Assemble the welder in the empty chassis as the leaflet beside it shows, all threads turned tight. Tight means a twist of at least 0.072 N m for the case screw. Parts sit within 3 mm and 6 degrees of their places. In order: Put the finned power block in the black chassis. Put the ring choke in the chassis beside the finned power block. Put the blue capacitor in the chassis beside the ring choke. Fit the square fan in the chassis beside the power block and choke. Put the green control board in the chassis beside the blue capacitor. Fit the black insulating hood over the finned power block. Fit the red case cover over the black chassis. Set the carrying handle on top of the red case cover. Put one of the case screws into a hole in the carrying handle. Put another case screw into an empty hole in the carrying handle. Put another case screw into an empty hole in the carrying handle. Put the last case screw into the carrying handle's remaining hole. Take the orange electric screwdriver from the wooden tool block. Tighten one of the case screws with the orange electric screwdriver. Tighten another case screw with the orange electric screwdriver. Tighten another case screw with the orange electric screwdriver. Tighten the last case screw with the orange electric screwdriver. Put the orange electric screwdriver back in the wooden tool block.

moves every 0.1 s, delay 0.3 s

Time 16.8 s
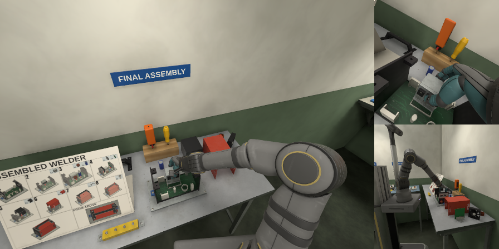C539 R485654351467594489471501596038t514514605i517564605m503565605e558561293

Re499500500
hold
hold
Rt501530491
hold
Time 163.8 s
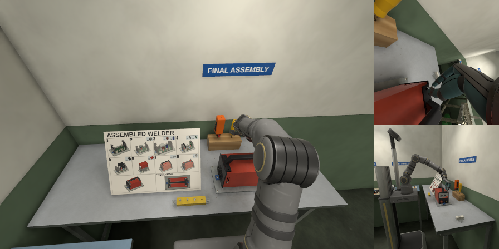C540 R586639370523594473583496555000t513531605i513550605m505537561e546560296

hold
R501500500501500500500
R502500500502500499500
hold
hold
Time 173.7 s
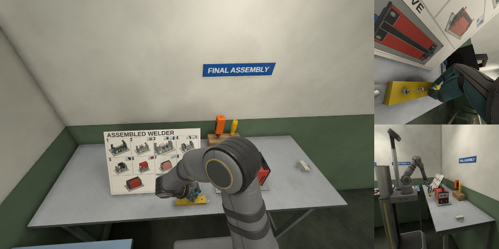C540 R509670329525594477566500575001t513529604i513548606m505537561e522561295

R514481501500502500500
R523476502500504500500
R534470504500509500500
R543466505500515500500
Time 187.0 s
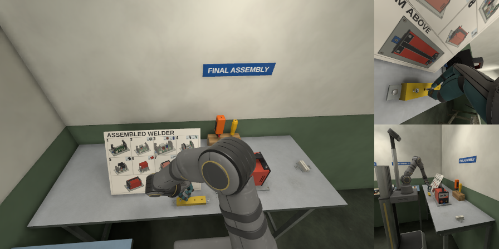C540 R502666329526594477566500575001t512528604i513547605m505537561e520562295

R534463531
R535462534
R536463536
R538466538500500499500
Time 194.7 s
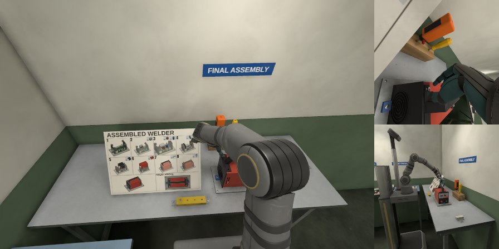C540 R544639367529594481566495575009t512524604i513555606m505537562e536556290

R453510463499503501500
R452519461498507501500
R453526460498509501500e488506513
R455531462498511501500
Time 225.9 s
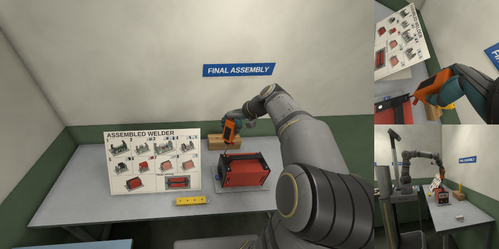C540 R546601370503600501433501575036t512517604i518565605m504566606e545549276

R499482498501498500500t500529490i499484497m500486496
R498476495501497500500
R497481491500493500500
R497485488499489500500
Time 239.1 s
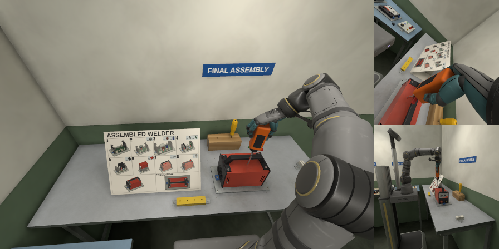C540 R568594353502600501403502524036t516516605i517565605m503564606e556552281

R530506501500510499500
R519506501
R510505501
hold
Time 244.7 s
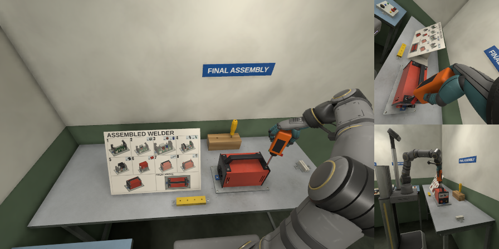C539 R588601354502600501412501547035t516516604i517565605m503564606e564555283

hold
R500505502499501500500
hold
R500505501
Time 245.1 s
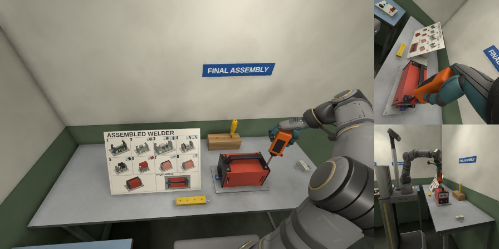C539 R588601354502600502412501548035t517516604i517565605m503564606e564555283

hold
R501506501
hold
R501505501500501500500
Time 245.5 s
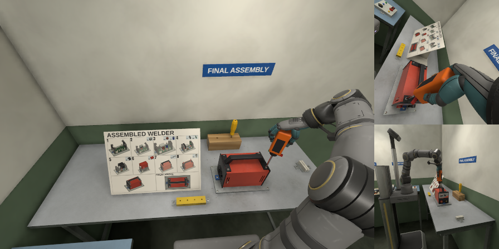C539 R588602354502600501413501549035t517516604i517565605m503564606e564555283

hold
hold
R500499501500500500500
hold
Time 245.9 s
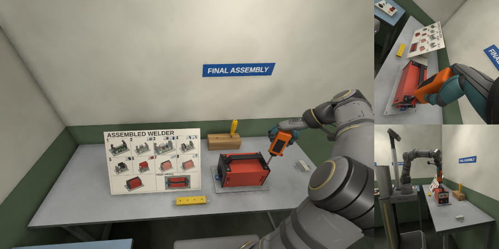C539 R588602354502600501413501549036t514516604i517565605m503565606e564555283

hold
Rt511529491
hold
Rt514529490i498485497m499483495
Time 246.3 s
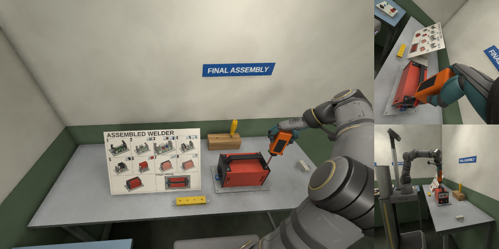C540 R588601354501600501412501547036t508517604i518565605m505567606e564555282

R501499502500498499500
R502499503500492498500t515529490
R502497503500488498500
R501496502500488499500
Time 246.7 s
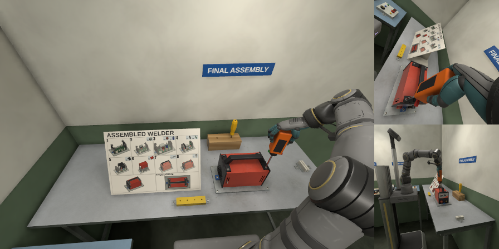C540 R588601354501600501412501547036t508517604i518565605m505567606e564555283

R501494501500489499500t513529490
R500493500500490500500
R500490499500493500500
R500487499500497500500
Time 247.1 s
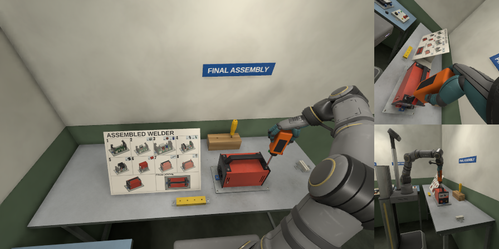C540 R588601354502600501406502533036t514516604i518565605m504566606e567557285

R499482500500501499500t498529491i500484497m500486496
R498477502501505500500
R497475506501508500500
R499485512500512500500
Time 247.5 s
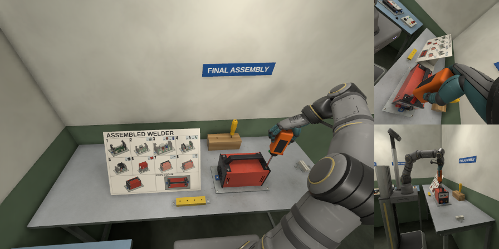C540 R589601354502600501403502524036t518517605i517566605m504565606e568559287

R500489518500514500500
R499491520500515500500t501529490
R498494522500516501500
R499498523500517501500
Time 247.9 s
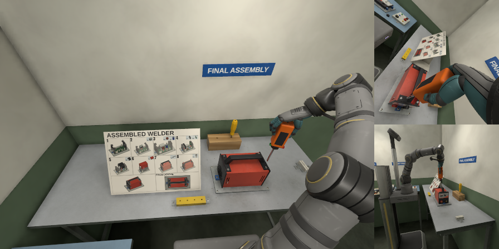C540 R588593358503600501406502535036t516516605i518565605m504565606e568559288

R499502524500517500500
R499505523501516500500
R498508520501515500500
R499510516501514500500
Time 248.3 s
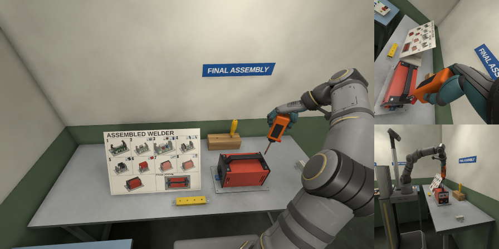C540 R588592365502600500415502552036t516516605i518565605m504565606e568560290

R500512511500511500500
R500513506500507500500
R500510502t502529490
R500505500
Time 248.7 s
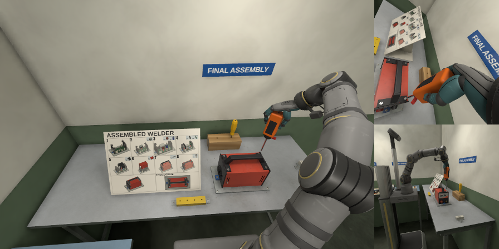C540 R587595372502600501426501567036t516516605i518565605m504565606e567560291

hold
hold
hold
hold
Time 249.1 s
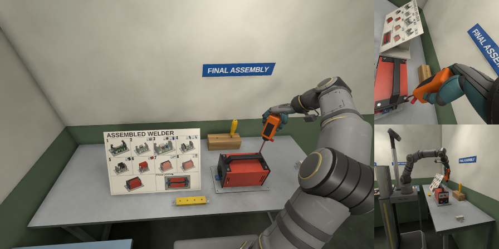C540 R588599373502600500429501570036t517517605i518565605m504565606e566559291

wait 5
R499500500
R499502499500499500500
R499503499
R500502500
R500501500
hold
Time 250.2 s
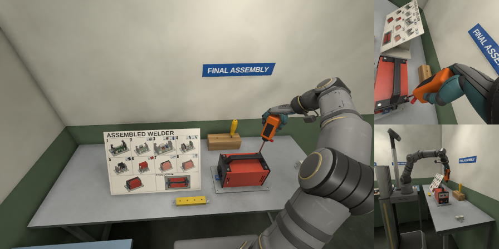C540 R587599373502600500428501570035t517517605i518565605m504565606e566559290

hold
hold
hold
hold
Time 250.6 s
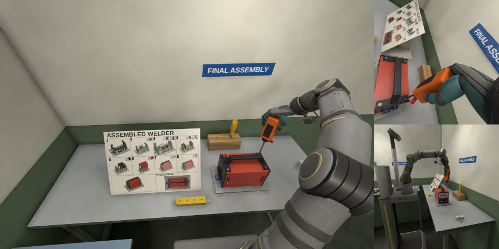C540 R587600373502600500428502569035t518517605i518565605m504565606e566559290

hold
hold
hold
R500501500
R500503500
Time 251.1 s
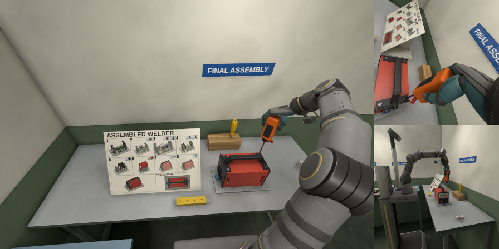C540 R587600373502600500428502569035t518517605i518565605m504565606e566559290

R500506501
R500508501
hold
R501506501499501500500
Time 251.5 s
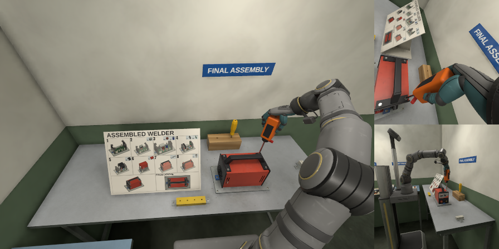C540 R587600373503600501428501569035t518517605i518565605m504565606e566559290

hold
hold
R501506501
hold
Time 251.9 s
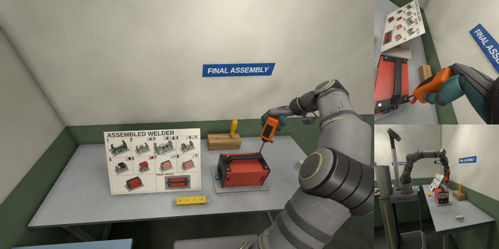C539 R587601373503600501428501570035t518516605i518565605m504564606e566559291

R501506501500501500500
hold
Rt502529490i499485496m500487496
R501506501
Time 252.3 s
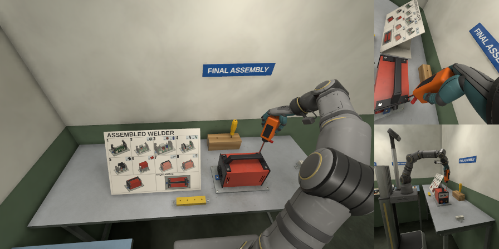C539 R587601373503600501429502570035t518516605i518565605m504564606e566559291

hold
hold
R500506501
hold
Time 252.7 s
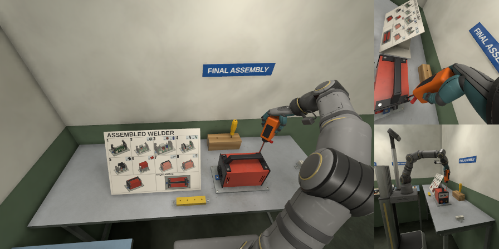C539 R587601373503600501429501571035t519517604i517565605m503564606e566559290

R501506501500501500500
R501507501t499529490i500485497m501488497
hold
hold
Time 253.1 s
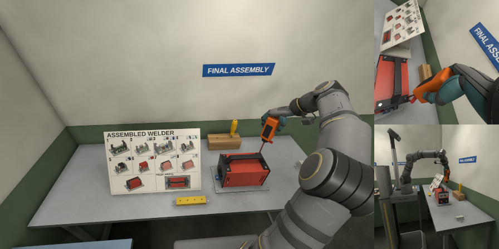C539 R587601373503600501429502571035t520517604i517565605m503564606e566559290

R501506502
hold
R501506501499501500500t498529491
R501506501
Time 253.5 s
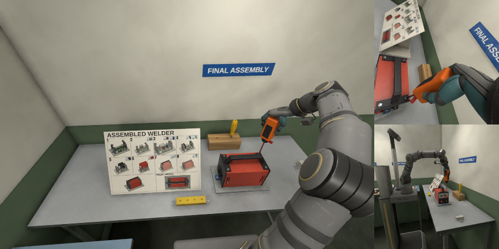C539 R587601373503600501430501571035t519517604i517565605m503564606e566558290

hold
R501506501
hold
R501507501
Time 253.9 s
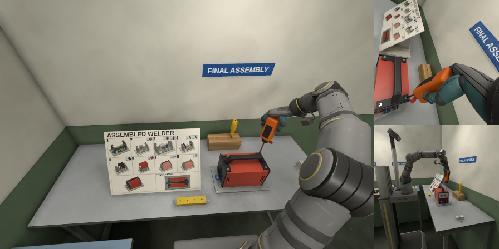C539 R587601373503600501430502572035t519517604i517565605m504564606e565558290

R501506501500501501500
hold
hold
hold
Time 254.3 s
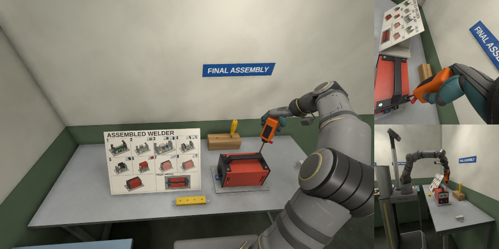C539 R587601373503600501430502572035t517517604i517565605m504564606e565558290

R501500502500500500500
Rt507529490m499484495
R501500502
Rt511529490
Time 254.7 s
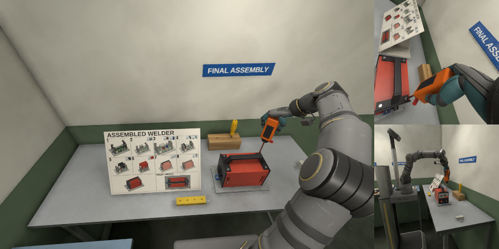C539 R587601373503600501430501572036t513517604i517565605m504566606e565558290

Rt513529490
hold
R501500502500499499500t514529489
R502499502500494499500t515529489
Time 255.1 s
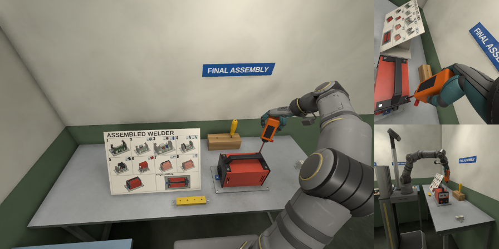C540 R587601373502600501429501571036t508517604i518565605m505568606e566559290

R502498502500490499500
R502497502500488499500t514529489
R501495501500489499500
R500493501500490500500
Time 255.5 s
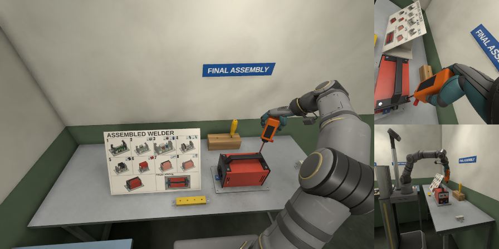C540 R587601373502600501425501566036t511517604i518565605m504567606e567559291

R500491500500493500500
R499488500
R497485500
R493483502t498528491m500486496
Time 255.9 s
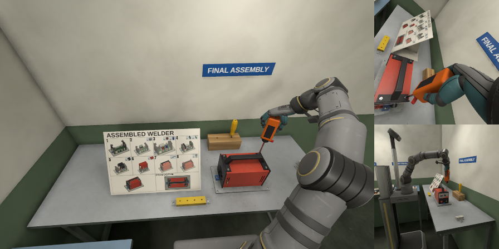C540 R587601373503600500416502554036t517517604i518565605m504566606e569563294

R485481507501504500500
R476483512501507500500
R471496519500511500500
R468500523500515500500
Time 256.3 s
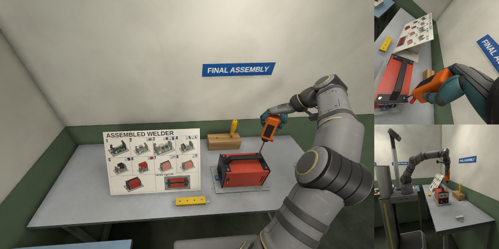C540 R586598373503600501415502553035t518516604i517565605m503564606e570564295

R466502527500519500500
R465505530500521501500
R466510533500522501500
R469515535500522500500
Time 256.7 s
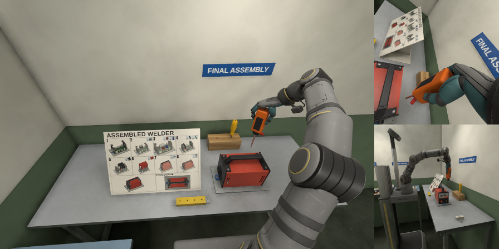C540 R576596381503600501423502564036t517516604i516565605m503565606e565562296

R473518537500522500500
R476521538501522500500
R477522538501523500500
R478523538501523500500
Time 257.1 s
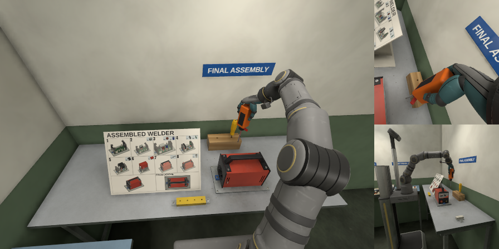C540 R565600392503600499443502582036t517516604i516565605m503565606e559560298

R478522537501522500500
R479521536501520499500
R481518532500516499500
R483514527500512500500
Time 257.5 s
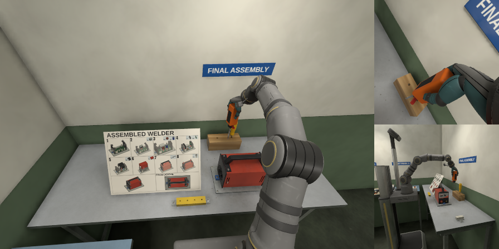C540 R556608406502600499467502595036t517516604i516565605m503565606e554563304

R487512520500507500500
R492511512
R497508505
hold
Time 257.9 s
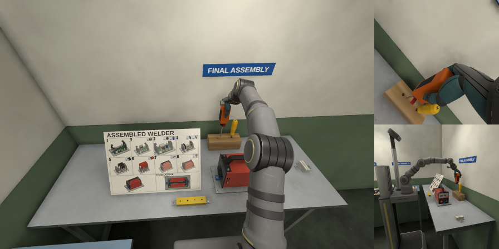C540 R550614417502600499486502599036t517516604i516565605m503565606e549569313

hold
hold
hold
Rt500529490i501485497
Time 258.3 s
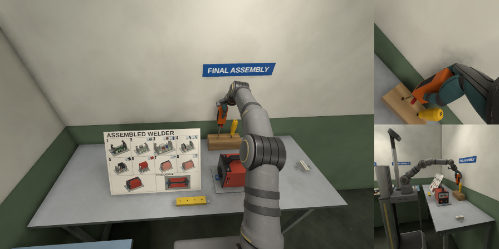C540 R548617419503600499487502599036t517516604i516565605m503565606e547572316

hold
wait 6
R499499496500501500500
R497499493500502500500
R496501493
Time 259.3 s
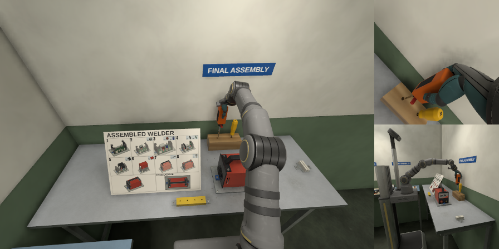C540 R548617419503600499487502599036t517516604i517565605m503565606e547572315

R497503495
R499507498t501529490
R500510499
R501514499
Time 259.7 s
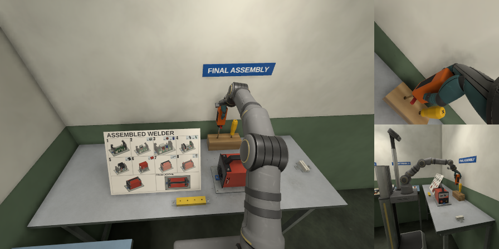C540 R547617417503600499489502599036t517516604i517565605m503565606e547570314

R501519499
R501521500
R500522500
R500520499
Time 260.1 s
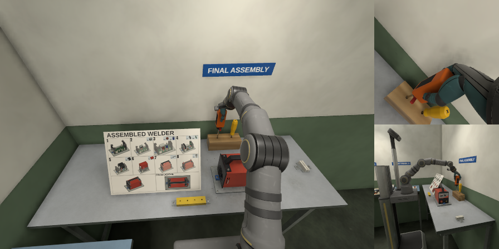C540 R547622417503600499489501599035t518516604i517565605m503564606e547569313

R500518499
R500513499
R500510500
hold
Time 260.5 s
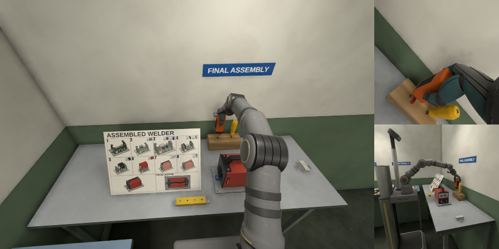C540 R547629417503600499489501599035t518516604i517565605m503564606e547570314

hold
hold
hold
hold
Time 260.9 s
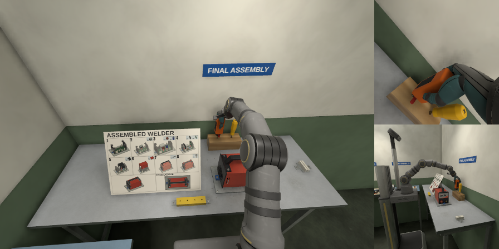C540 R547633417503600499489501599035t518516604i517565605m503564606e547571315

hold
R501500499t500522494i500488498m500490497
Rt500508499i500496500m500497500
Rt500499500i500501500m500501500
Rt500499500i500501500
R500500500t500499500i500502500m500502500
Rt500498500i500502500m500502500
Rt499494500i500506500m500506500
Rt497489499i500511500m500509499
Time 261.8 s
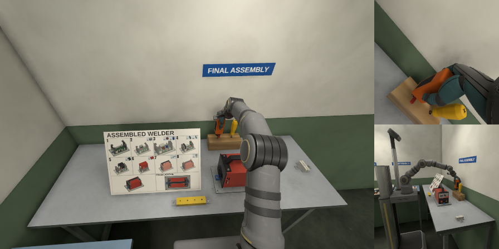C540 R547633417503600499489501599040t519514605i517567605m503566606e547571315

Rt496491500i500508500m501507499
Rt496495500i500503500m501503499
R501498500t497499500i500498500
R501491500t498500500
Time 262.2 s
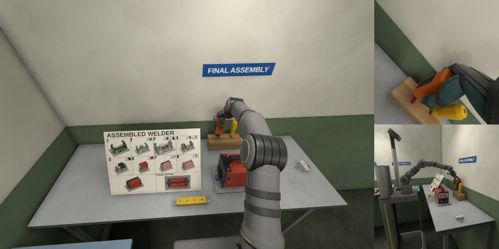C540 R547634417503600499489502599055t517507604i517575605m503573606e547571315

R500482500
R500471500
R500464500
R501460500
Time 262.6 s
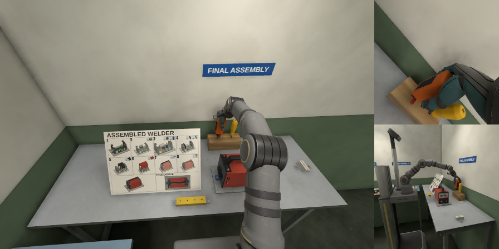C540 R547632417503600499489502599058t513504604i517575605m504575605e547571315

R501459499
R501463495
R500468489
R499478478
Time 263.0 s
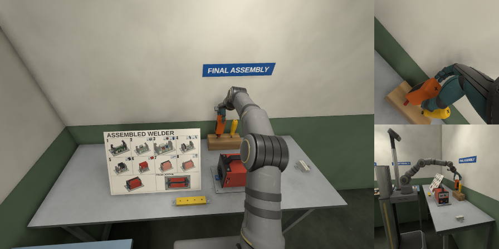C540 R547620417503600499489501599058t513504604i517575605m504575605e547570314

R499486467
R498494458
R498497454
R498500460
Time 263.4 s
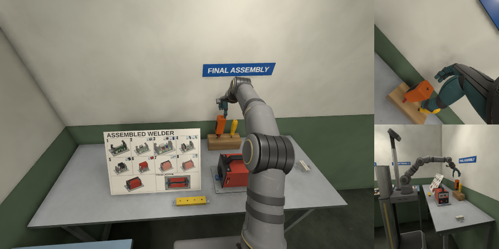C540 R547609412503600499489501599058t513504604i517575605m504575605e546566310

R499500470
R500500484
R500500493
hold
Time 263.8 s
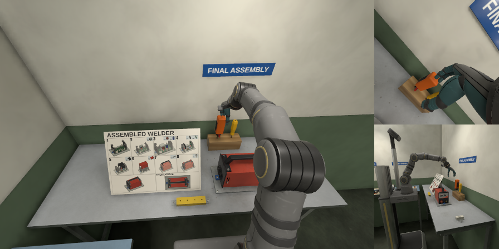C540 R546608397503600499489501599058t513504604i517575605m504575605e545555295

hold
hold
hold
hold
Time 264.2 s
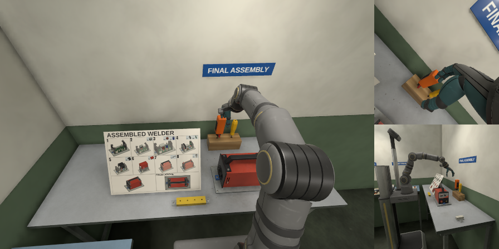C540 R546609394503600499489501599058t513504604i517575605m504575605e544553291

R501500501
hold
hold
hold
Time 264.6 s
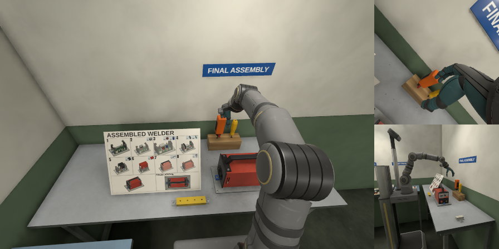C540 R546608394503600499489502599058t513504604i517575605m504575605e544553291

hold
hold
hold
hold
